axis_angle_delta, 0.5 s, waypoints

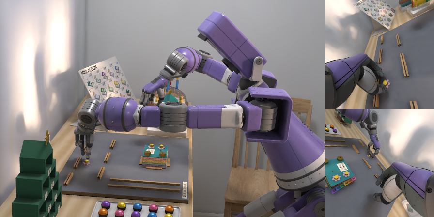R 480 -104 173, 0 0 -100, 91 42 0, 22, tips 15 28 124, 23 65 126, 6 65 125, -10 40 66. L 703 127 55, 0 1 -100, -42 91 0, 23, tips 15 -28 124, 24 -66 126, 6 -65 125, -10 -40 66. Base. Camera 365 1854 763, 4 -96 -28, -100 -5 6

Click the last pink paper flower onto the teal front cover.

right position: 0.0 0.0 0.0; thumb: 0.0 0.0 0.0; index: 0.0 0.0 0.0; middle: 0.0 -0.1 0.0; ring: 0.0 0.0 -0.1
left position: -0.1 0.0 -2.5; rotation: -0.63 -0.17 -0.76 0.7; gripper: 2.3; thumb: -0.1 0.0 0.0; index: 0.0 0.0 0.0; middle: 0.0 0.0 0.0; ring: 0.0 0.0 -0.1
base: 0.0 0.0 0.0
